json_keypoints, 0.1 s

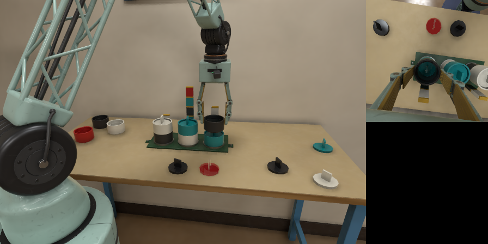R 510 -465 912, 0 0 -100, 22 97 0, 88. Base. Camera -392 -301 1289, 92 -3 -39, -5 -100 -3
{"arm": {"points": [510.1, -465.5, 1031.9, 498.1, -517.9, 911.9, 522.2, -413.0, 911.9]}, "base": [0.0, 0.0, 0.000]}

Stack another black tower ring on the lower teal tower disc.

{"arm": {"points": [509.9, -465.2, 1020.9, 499.2, -513.3, 901.0, 521.1, -417.6, 900.9]}}
